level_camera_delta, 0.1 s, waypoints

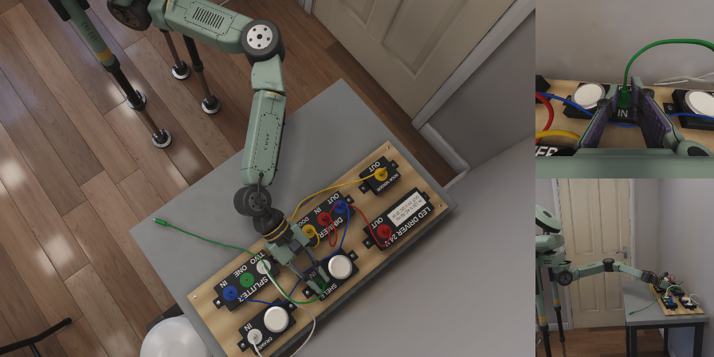R 116 949 15, 61 41 -67, -74 -1 -67, 19. Base. Camera 1011, 0 96 26, 100 0 0

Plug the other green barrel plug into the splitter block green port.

R500500500501500499503 B500500500
